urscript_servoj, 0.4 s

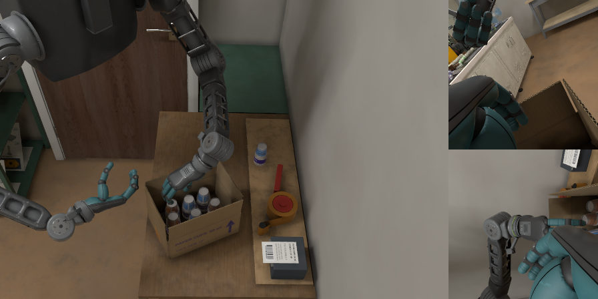R joints -13 49 -27 101 145 -63 11, 299 -134 384, -41 79 45, 65 60 -47, 53, tips 15 13 124, 21 81 126, 4 81 125, -12 81 122. L joints 22 21 -49 88 73 -73 -69, 376 0 221, -11 -9 -99, 28 95 -12, 50, tips 15 -15 124, 21 -79 125, 4 -79 126, -13 -79 122. Torso joints 695. Base. Camera 1010 -547 1398, -42 50 -76, 74 68 5
servoj([-0.2216, 0.8543, -0.4696, 1.7712, 2.5386, -1.0937, 0.1959]) # right
rq_move(115) # right
set_thumb([0.015, 0.013, 0.124]) # right
set_index([0.021, 0.081, 0.126]) # right
set_middle([0.004, 0.081, 0.125]) # right
set_ring([-0.012, 0.081, 0.122]) # right
servoj([0.3895, 0.3705, -0.8557, 1.5356, 1.2691, -1.2772, -1.1962]) # left
rq_move(123) # left
set_thumb([0.015, -0.015, 0.124]) # left
set_index([0.021, -0.079, 0.125]) # left
set_middle([0.004, -0.079, 0.126]) # left
set_ring([-0.013, -0.079, 0.122]) # left
set_torso([0.695])
set_base([0.000, 0.000, 0.0000])

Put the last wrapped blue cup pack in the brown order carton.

set_index([0.021, 0.080, 0.125]) # right
set_middle([0.004, 0.080, 0.125]) # right
set_ring([-0.012, 0.082, 0.122]) # right
servoj([0.1906, 0.6821, -0.6533, 1.9276, 1.2079, -1.1492, -0.8376]) # left
rq_move(106) # left
set_thumb([0.015, -0.011, 0.124]) # left
set_index([0.021, -0.082, 0.125]) # left
set_middle([0.004, -0.083, 0.126]) # left
set_ring([-0.013, -0.083, 0.122]) # left
set_base([0.000, 0.000, -0.0002])
